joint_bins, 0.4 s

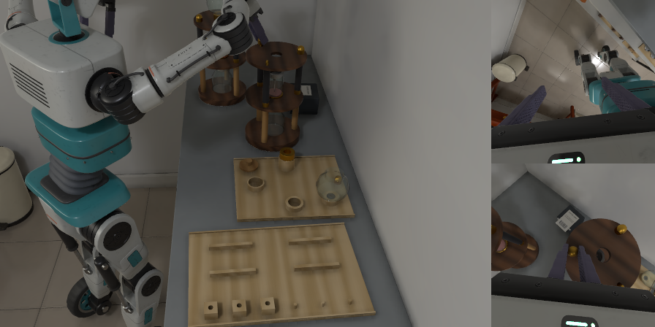R joints 115 25 -98 75 -96 85 -116, 642 -171 352, 48 -13 -87, -25 -97 0, 23. L joints 128 58 -97 116 -47 110 -115, 284 250 344, -26 0 -97, 0 -100 0, 128. Torso joints 401. Base. Camera -468 -1098 984, 58 52 -63, 67 -74 0

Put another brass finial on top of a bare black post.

126 129 127 131 127 126 130 75 128 128 128 128 128 128 128 255 128 128 128 128
